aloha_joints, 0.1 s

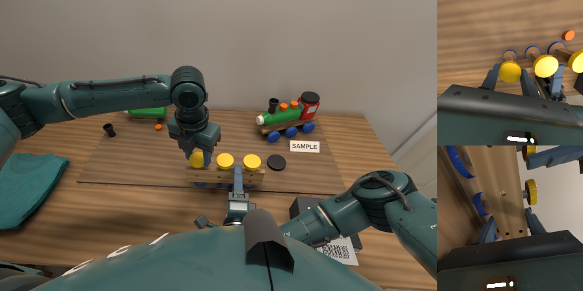R joints 59 5 -129 102 -34 -110 29, 403 16 61, 99 11 1, -1 0 100, 59. L joints 76 38 -83 112 78 -91 57, 410 123 117, 1 -1 -100, -26 -96 0, 44. Torso joints 403. Base. Head 10 49. Camera 106 14 528, 65 12 -75, 18 -98 0
[1.326, 0.665, -1.455, 1.947, 1.370, -1.596, 1.001, 0.40, 1.036, 0.094, -2.249, 1.784, -0.587, -1.921, 0.508, 0.54, 0.403, 0.000, 0.000, 0.000, 0.178, 0.851]

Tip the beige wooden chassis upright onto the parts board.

[1.319, 0.664, -1.459, 1.944, 1.361, -1.590, 1.000, 0.31, 1.036, 0.094, -2.248, 1.783, -0.588, -1.921, 0.509, 0.45, 0.403, 0.000, 0.000, 0.000, 0.176, 0.851]
